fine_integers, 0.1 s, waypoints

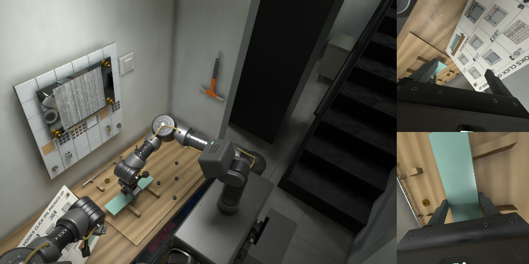R 536 -73 68, 23 -22 -95, -97 5 -25, 69. L 466 239 267, 41 -12 -91, 78 55 28, 110. Base. Camera -57 506 1315, 31 -64 -70, -84 -54 12
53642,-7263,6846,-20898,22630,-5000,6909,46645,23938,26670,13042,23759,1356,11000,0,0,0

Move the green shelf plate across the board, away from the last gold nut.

53442,-7194,5526,-20904,22669,-5079,5565,46662,23850,26688,13045,23727,1454,11000,-2,1,-3
